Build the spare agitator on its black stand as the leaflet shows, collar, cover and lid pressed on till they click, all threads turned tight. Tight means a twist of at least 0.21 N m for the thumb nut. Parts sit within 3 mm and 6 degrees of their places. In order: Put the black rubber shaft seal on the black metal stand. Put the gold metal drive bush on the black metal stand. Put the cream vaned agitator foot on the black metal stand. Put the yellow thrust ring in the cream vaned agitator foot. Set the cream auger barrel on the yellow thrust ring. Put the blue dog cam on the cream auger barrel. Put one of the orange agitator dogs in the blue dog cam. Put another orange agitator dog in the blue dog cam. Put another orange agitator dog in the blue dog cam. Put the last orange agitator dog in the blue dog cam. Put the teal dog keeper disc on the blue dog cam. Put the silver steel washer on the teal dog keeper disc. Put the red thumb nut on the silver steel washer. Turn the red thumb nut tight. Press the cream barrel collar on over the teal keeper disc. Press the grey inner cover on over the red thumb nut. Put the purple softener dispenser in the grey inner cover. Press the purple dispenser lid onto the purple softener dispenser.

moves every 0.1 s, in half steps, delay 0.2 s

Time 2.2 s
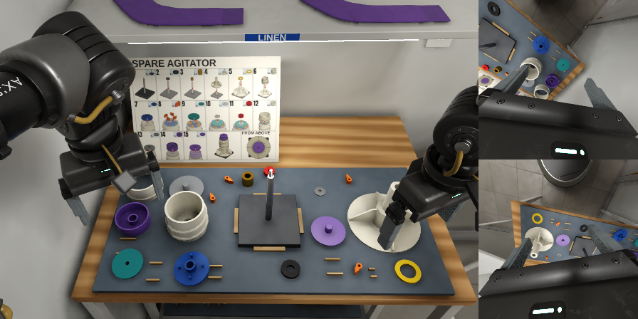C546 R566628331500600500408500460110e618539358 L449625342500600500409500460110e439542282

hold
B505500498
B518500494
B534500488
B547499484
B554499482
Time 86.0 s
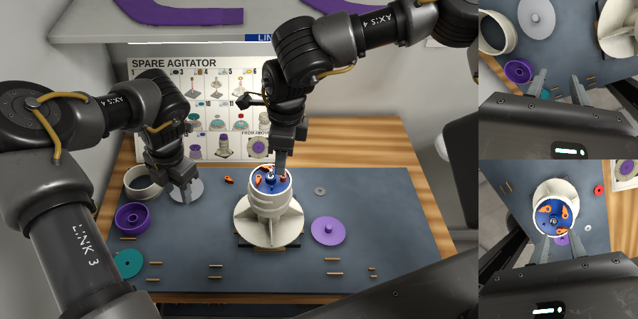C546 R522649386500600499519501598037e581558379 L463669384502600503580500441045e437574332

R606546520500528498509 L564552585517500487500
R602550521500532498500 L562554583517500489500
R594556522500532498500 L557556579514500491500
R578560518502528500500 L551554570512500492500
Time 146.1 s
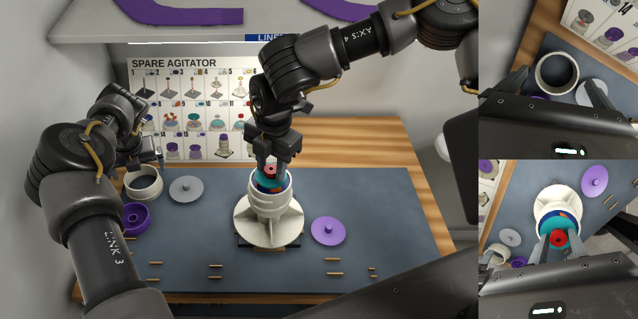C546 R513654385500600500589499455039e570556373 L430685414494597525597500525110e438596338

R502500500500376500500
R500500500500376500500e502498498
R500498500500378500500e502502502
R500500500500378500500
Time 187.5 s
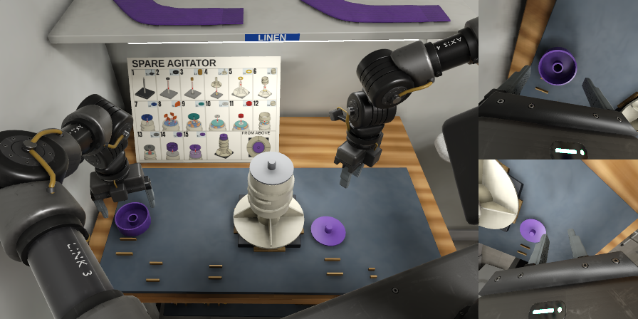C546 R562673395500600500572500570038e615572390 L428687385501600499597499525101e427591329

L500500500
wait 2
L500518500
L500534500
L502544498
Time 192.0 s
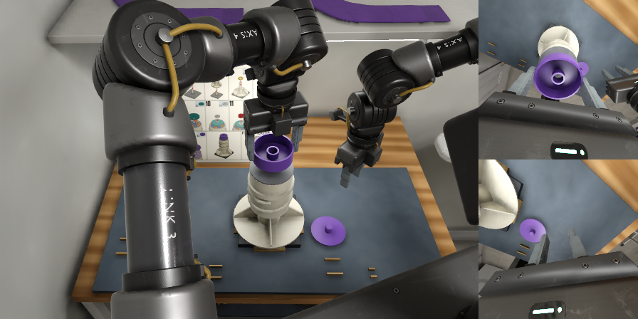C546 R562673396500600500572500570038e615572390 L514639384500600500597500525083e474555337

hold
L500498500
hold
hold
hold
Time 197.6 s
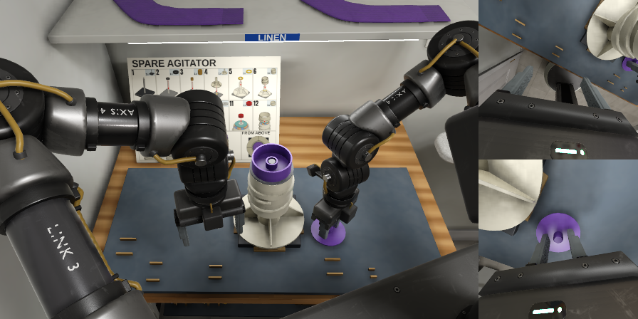C546 R550698376500600500571500570028e595591394 L483658349500600500597500525094e434562324

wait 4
R500480500
R500456500
R498424500
R498402500
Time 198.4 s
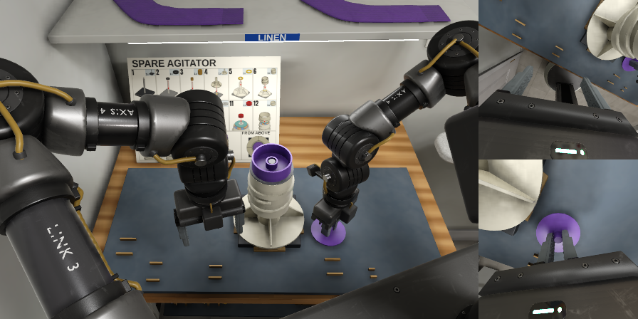C546 R550697376500600500571500570016e595590394 L483658349500600500597500525094e434562324

R496386501e519408477
R494382501e520404472
R489380502e517408467
R485380503e515414466
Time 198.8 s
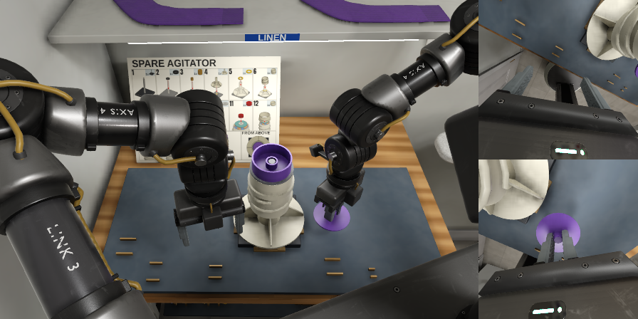C546 R549676376500600500571500570016e600571390 L483658349500600500597500525094e434562324

R481382504e510420463
R474384505e504426460
R463388509e491432457
R451392510e476438456
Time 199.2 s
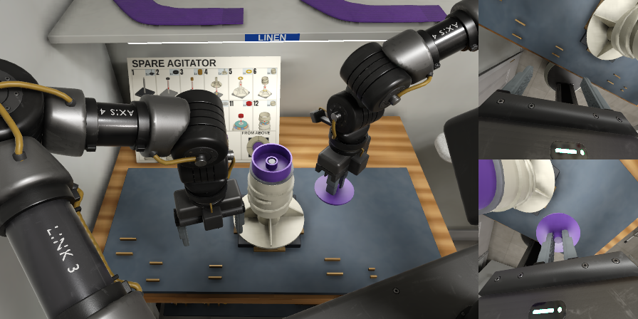C546 R546652377500600500571500570016e602555382 L483658349500600500597500525094e434562324

R434406515e454450458
R417422517
R403454523
R397484523
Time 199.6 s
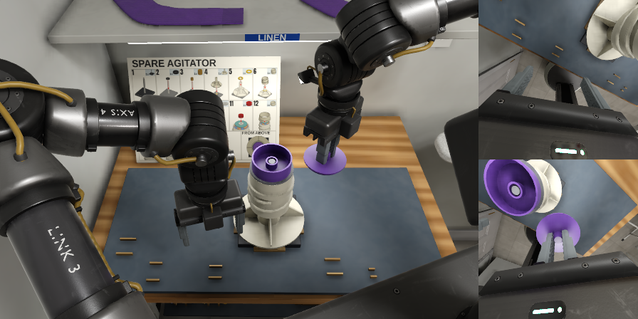C546 R537634379500600500571500570016e598546376 L484658348500600500597500525094e434562324

R412522520
R436544515
R465548511
R487540505
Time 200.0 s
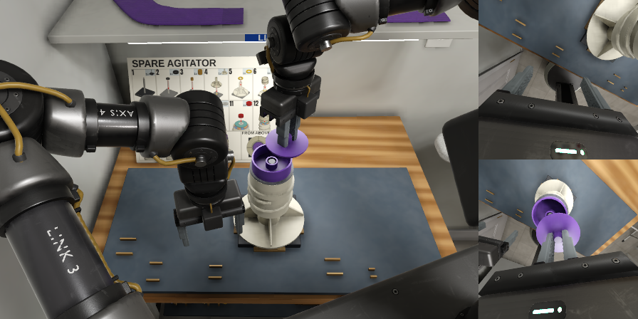C546 R517630383501600499571500570016e576548370 L483658348500600500597500525094e434562324

R498524502
hold
R500500500500502500500
hold
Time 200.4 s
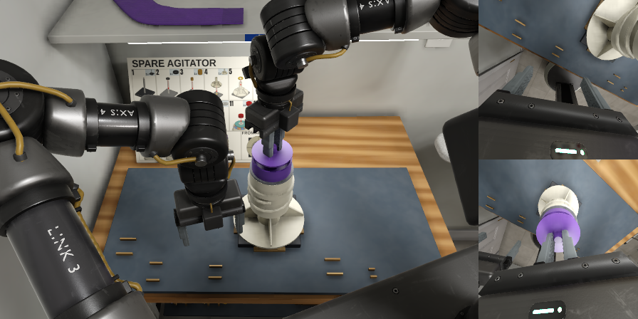C546 R514637385500600500571500570016e574552372 L484658349500600500597500525094e434562324

hold
hold
hold
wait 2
R500504498
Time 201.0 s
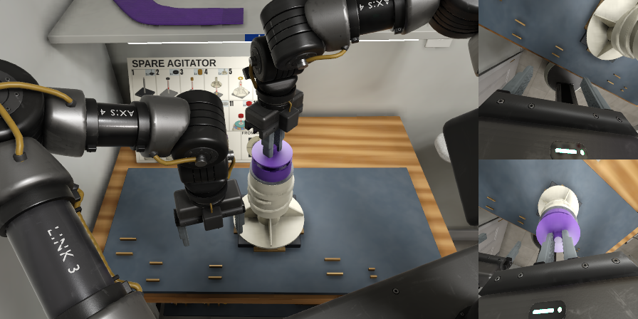C546 R514637385500600500572500570016e574552372 L483658348500600500597500525094e434562324

R500508498
R500510498
R500510498
R500512498
R502516500
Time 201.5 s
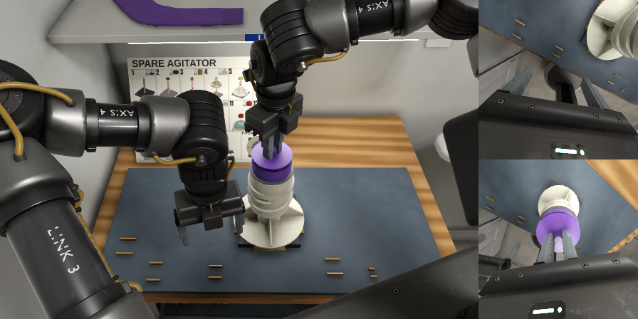C546 R514638384500600500572500570016e574552373 L483658349500600500597500525094e434562324

R502518500
R502522500
R500530500
R500536500
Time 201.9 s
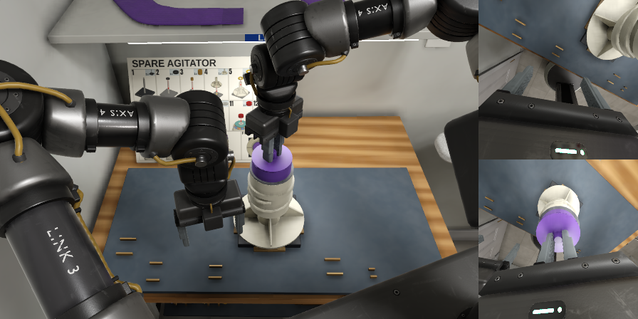C546 R514640384500600500572500570016e574553373 L484658348500600500597500525094e434562324

hold
R502534500
R502522502
R502510502
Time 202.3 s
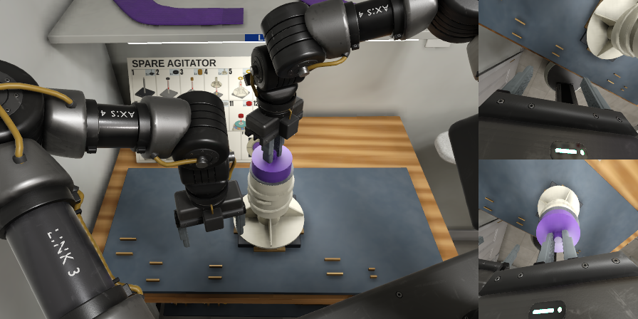C546 R514640384499600501572500569016e574554374 L484658348500600501597500525094e434562324

R500500502
R500492500
R500490498
hold
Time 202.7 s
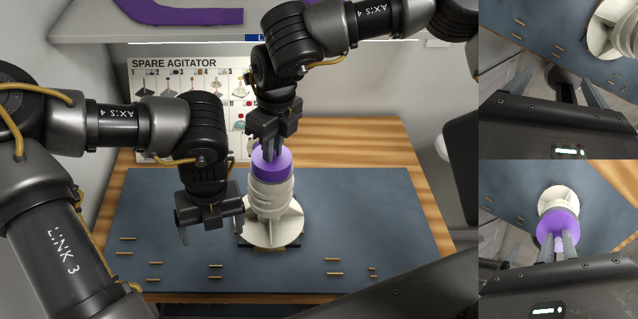C546 R514640384500600500572500570016e574554373 L483658349500600500597500525094e434562324

hold
hold
hold
R500504500
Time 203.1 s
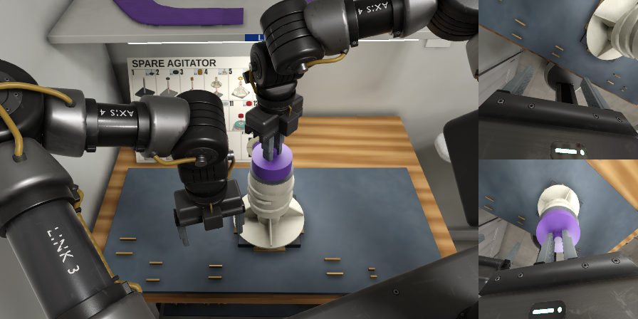C546 R514639384500600500572500570016e574553373 L483658348500600500597500525094e434562324

R500508500
R502508500
R502504500500500500512
hold
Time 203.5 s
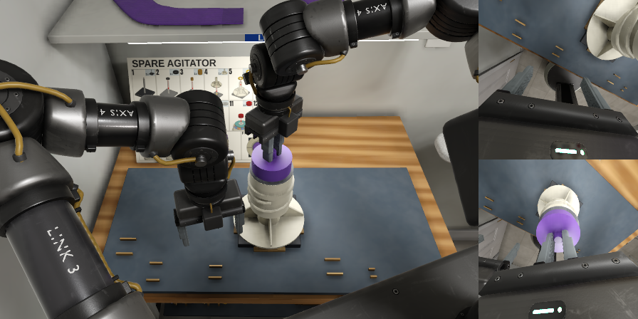C546 R514640384500600500572500570016e574553373 L483658348500600500597500525094e434562324

hold
hold
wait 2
R500484498
R502464498
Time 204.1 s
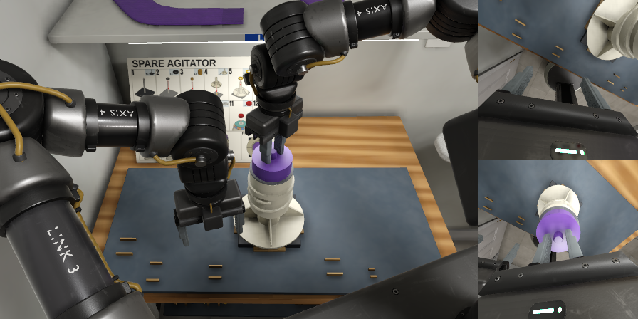C546 R514640384500600500572500570028e574554374 L483658348500600500597500525094e434562324

R510440490e517458477
R526432481e534448476
R551434464e558448486
R569450451
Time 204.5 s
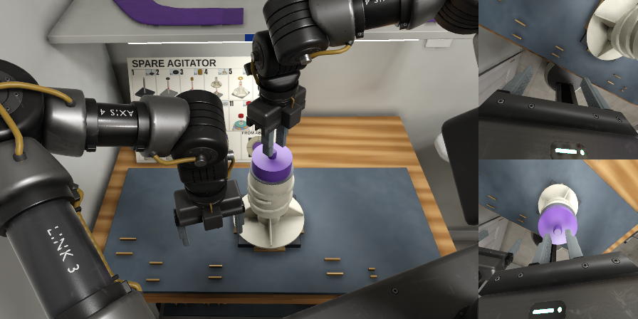C546 R515632383500600500572500570028e575550371 L483658349500600500597500525094e434562324

R582468442
R586480440
R586490440
R582498442
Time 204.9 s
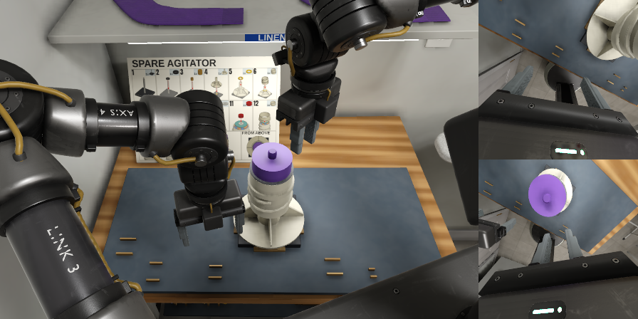C546 R529623373500600500572500570028e589541370 L483658349500600500597500525094e434562324

R570506447e565492501
R558510459500498500500
R541514472
R525518481
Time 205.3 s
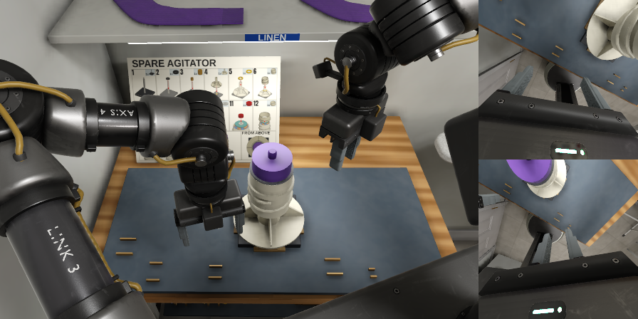C546 R545623362500600501572500570028e606538370 L484658348500600500597500525094e434562324

hold
R502506498
hold
hold
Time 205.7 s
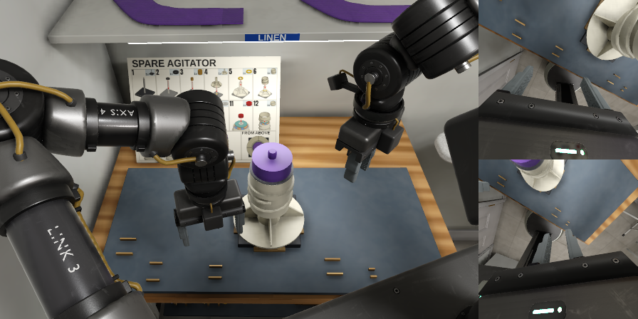C546 R548625359500600500571500570028e609539371 L483658349500600500597500525094e434562324

hold
hold
hold
hold
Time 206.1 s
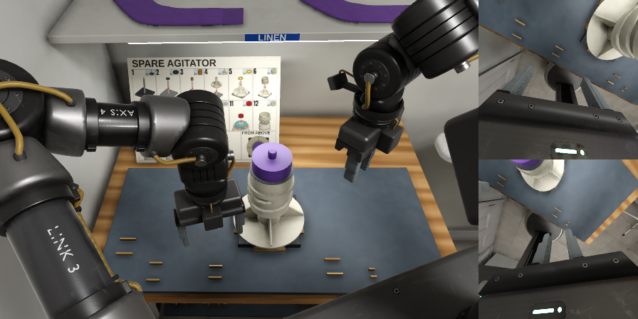C546 R548625359500600500571500570028e609539371 L483658349500600500597500525094e434562324

hold
hold
hold
hold
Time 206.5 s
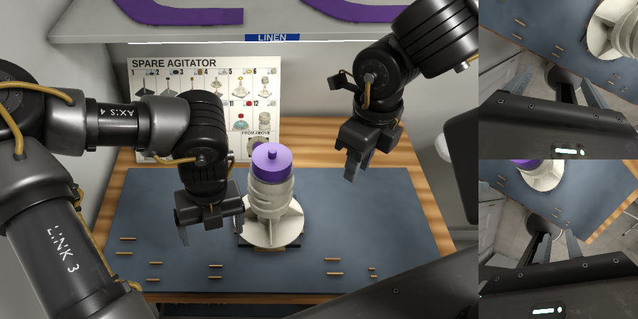C546 R548626359500600500571500570028e609539371 L483658349500600500597500525094e434562324

done
